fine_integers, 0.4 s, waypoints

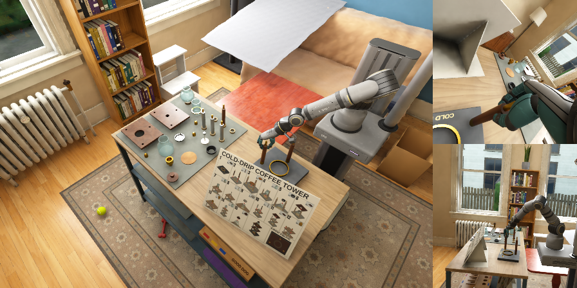R 455 -201 153, 0 0 -100, 61 -79 0, 13, tips 13 25 104, 17 52 106, 3 49 105. Base. Camera 1162 182 1063, -47 -46 -75, -70 72 -1
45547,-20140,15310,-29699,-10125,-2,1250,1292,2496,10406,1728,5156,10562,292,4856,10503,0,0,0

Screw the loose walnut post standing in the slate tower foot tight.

45597,-20142,15356,-29777,-9945,43,1166,1268,2378,10406,1739,5247,10557,304,4963,10506,-3,1,2
